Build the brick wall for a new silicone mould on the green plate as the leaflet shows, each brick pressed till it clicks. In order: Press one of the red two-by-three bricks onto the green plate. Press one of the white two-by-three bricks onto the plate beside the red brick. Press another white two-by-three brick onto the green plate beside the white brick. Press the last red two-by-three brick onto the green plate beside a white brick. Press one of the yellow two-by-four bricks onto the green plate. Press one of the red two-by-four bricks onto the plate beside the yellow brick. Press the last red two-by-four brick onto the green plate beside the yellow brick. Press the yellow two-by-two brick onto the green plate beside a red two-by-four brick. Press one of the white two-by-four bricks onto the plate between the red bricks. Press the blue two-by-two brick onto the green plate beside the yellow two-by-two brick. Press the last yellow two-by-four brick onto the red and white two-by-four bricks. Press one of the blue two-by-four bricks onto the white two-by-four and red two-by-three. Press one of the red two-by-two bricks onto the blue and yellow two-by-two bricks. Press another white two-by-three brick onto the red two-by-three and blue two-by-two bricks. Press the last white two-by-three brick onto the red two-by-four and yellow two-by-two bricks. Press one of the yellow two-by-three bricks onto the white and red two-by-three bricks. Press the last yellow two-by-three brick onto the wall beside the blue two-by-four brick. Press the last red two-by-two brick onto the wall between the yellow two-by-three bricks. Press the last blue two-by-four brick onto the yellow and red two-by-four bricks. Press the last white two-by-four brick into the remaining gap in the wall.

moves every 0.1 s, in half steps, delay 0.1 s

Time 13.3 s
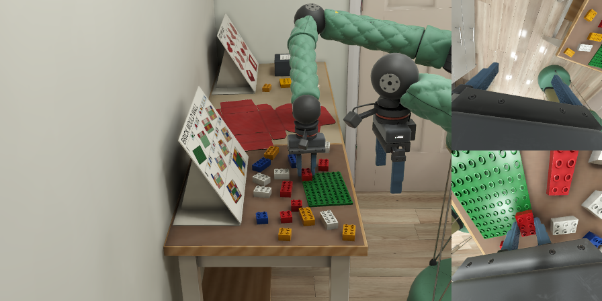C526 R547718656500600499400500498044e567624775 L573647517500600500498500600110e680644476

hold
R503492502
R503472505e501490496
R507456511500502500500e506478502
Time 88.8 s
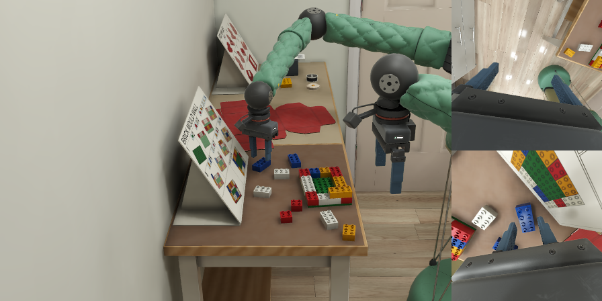C526 R513713680500600500418500558043e572631790 L573647517500600500499500600110e680644476

hold
hold
R502512501500502500500
R502526501500504500500
R502530501500504500500
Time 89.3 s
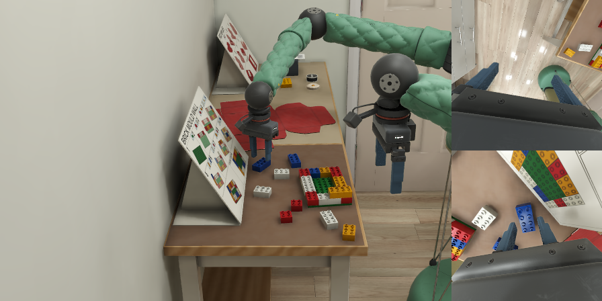C526 R514715680500600500419500559043e571632789 L573647517500600500498500600110e680644476

R502522501
hold
hold
hold
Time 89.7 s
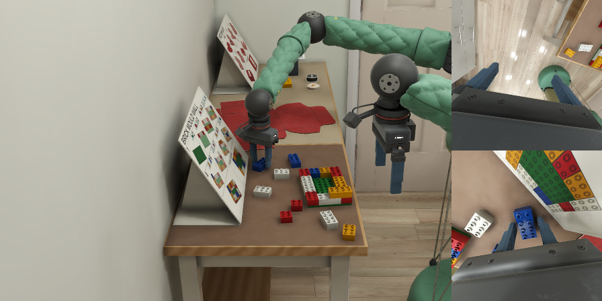C526 R513719680500600500420500560043e571634789 L573647517500600500499500600110e680644476

R502498501
R502498501499500502460
R502498501499500502460
R502496501500500500460
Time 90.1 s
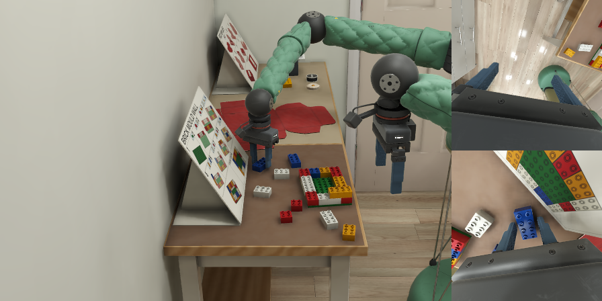C526 R513720680500600500420500560033e571634789 L573647517500600500498500600110e680644476

R502496501500500500467
R503494500
R510480487500506500500
R521462471500514500500
